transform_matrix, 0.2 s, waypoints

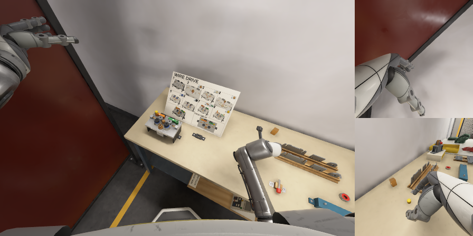R 466 -488 96, 57 -15 -81, -27 -96 -1, 30, tips 13 19 134, 17 83 135, 7 47 80, -11 44 71. L 552 291 635, 83 -56 -10, -56 -82 -7, 104, tips 9 10 133, 25 -112 135, 6 -113 135, -11 -113 131. Base. Camera 129 -3 781, 62 -3 -78, -5 -100 0
right matrix: 0.776 -0.268 0.572 0.466 -0.224 -0.963 -0.148 -0.488 0.590 -0.013 -0.807 0.096; gripper: 0.030; thumb: 0.013 0.019 0.134; index: 0.017 0.083 0.135; middle: 0.007 0.047 0.080; ring: -0.011 0.044 0.071
left matrix: 0.044 -0.562 0.826 0.552 -0.113 -0.824 -0.555 0.291 0.993 -0.069 -0.100 0.635; gripper: 0.104; thumb: 0.009 0.010 0.133; index: 0.025 -0.112 0.135; middle: 0.006 -0.113 0.135; ring: -0.011 -0.113 0.131
base: 0.000 0.000 0.000

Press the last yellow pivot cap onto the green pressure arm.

right matrix: 0.737 -0.428 0.524 0.467 -0.353 -0.904 -0.241 -0.520 0.577 -0.007 -0.817 0.068; index: 0.016 0.083 0.135; ring: -0.011 0.043 0.071
left matrix: 0.045 -0.563 0.826 0.552 -0.114 -0.824 -0.555 0.290 0.992 -0.069 -0.101 0.635
